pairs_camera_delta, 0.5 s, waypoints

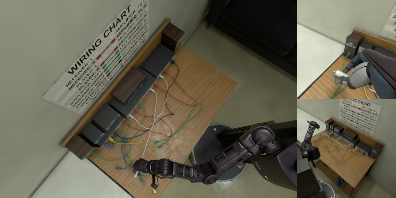R -59 376 935, -22 64 73, -89 -44 12, 2, tips 14 29 105, 13 50 105, 5 38 53, -8 36 48, -18 35 43. Base. Camera 1240, 0 -24 -97

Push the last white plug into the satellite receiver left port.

position x=+0 y=+0 z=+0 grip=-2 thumb thumb_x=+3 thumb_y=+15 thumb_z=-5 index index_x=+3 index_y=-17 index_z=-6 middle middle_x=+0 middle_y=+0 middle_z=-1 ring ring_x=+0 ring_y=+0 ring_z=-1 little little_x=+0 little_y=+0 little_z=+0 | base forward=+150 left=+37 turn_left=-10.4
